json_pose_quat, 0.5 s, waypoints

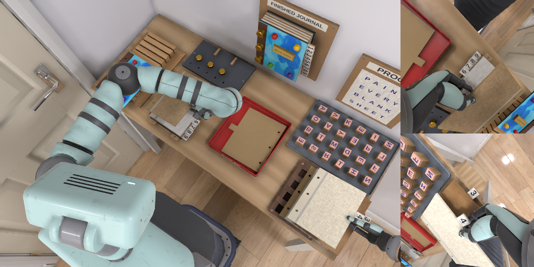R 408 -431 81, 7 99 -8, -1 -8 -100, 0, tips 13 35 104, 19 46 104, 5 44 105. L 475 155 101, 6 95 -30, 5 29 95, 0, tips 13 -34 103, 20 -44 105, 5 -44 105. Base. Camera 163 -223 1029, 24 29 -92, 54 -83 -12
{"right": {"position": [0.408, -0.431, 0.081], "rotation": [0.676, -0.736, 0.027, -0.022], "gripper": 0.000, "thumb": [0.013, 0.035, 0.104], "index": [0.019, 0.046, 0.104], "middle": [0.005, 0.044, 0.105]}, "left": {"position": [0.475, 0.155, 0.101], "rotation": [0.009, 0.038, 0.804, 0.593], "gripper": 0.000, "thumb": [0.013, -0.034, 0.103], "index": [0.020, -0.044, 0.105], "middle": [0.005, -0.044, 0.105]}, "base": [0.000, 0.000, 0.000]}

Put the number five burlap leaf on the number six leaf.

{"right": {"position": [0.409, -0.431, 0.081], "rotation": [0.677, -0.736, 0.027, -0.022], "thumb": [0.016, 0.072, 0.080], "index": [0.016, 0.028, 0.093], "middle": [0.003, 0.023, 0.090]}, "left": {"position": [0.474, 0.157, 0.089], "rotation": [0.012, 0.035, 0.800, 0.599], "thumb": [0.019, -0.071, 0.078], "index": [0.014, -0.023, 0.093], "middle": [0.003, -0.024, 0.092]}}
